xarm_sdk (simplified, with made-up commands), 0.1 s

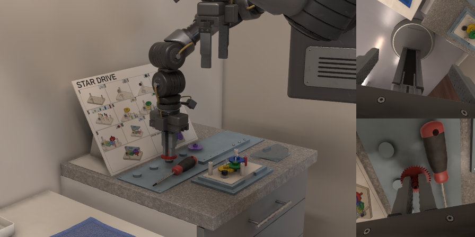R 536 -224 56, 1 0 -100, -96 29 -1, 11. L 315 39 393, 0 0 -100, 0 -100 0, 110. Camera -27 1119 593, 35 -89 -29, -93 -37 0
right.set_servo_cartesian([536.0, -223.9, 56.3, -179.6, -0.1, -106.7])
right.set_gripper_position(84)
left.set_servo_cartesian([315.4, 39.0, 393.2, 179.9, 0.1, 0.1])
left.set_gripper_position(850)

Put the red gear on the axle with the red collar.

right.set_servo_cartesian([480.5, -240.7, 65.7, -179.9, 0.0, -106.8])
right.set_gripper_position(0)
left.set_servo_cartesian([314.8, 38.5, 393.7, 180.0, 0.0, 0.1])
